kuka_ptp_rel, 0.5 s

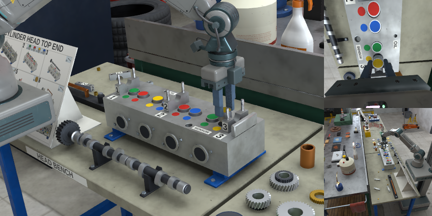R joints 48 53 -16 73 16 56 23, 404 -531 161, 0 0 -100, 100 1 0, 33. Torso joints 601. Base. Camera -470 -1262 712, 61 67 -43, 71 -70 -9

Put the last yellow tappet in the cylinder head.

PTP_REL {A1 0.16, A2 1.79, A3 0.25, A4 -0.01, A5 0.47, A6 -1.73, A7 0.22}
GRIP(26.8)
